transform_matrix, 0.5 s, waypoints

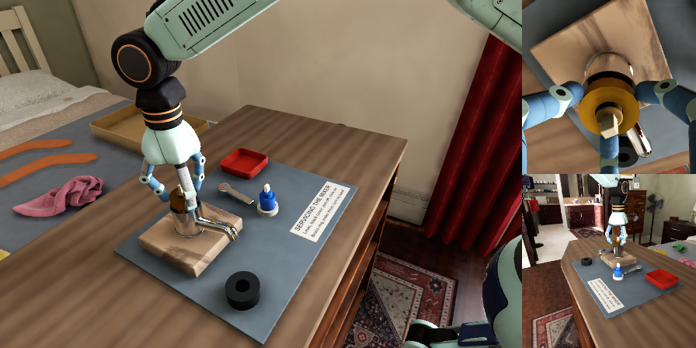R 579 188 122, 0 0 -100, -84 -54 0, 51, tips 0 -33 147, 29 17 146, -30 17 146. Base. Camera 198 482 487, 46 -67 -58, -84 -54 -4
matrix: 0.544 -0.839 -0.003 0.579 -0.839 -0.544 -0.003 0.188 0.000 0.004 -1.000 0.122; gripper: 0.051; thumb: 0.000 -0.033 0.147; index: 0.029 0.017 0.146; middle: -0.030 0.017 0.146
base: 0.000 0.000 0.000

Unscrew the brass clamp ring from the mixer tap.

matrix: 0.979 -0.203 0.000 0.578 -0.203 -0.979 -0.005 0.188 0.001 0.004 -1.000 0.122; gripper: 0.030; thumb: 0.000 -0.007 0.135; index: -0.001 -0.002 0.130; middle: 0.000 0.000 0.131
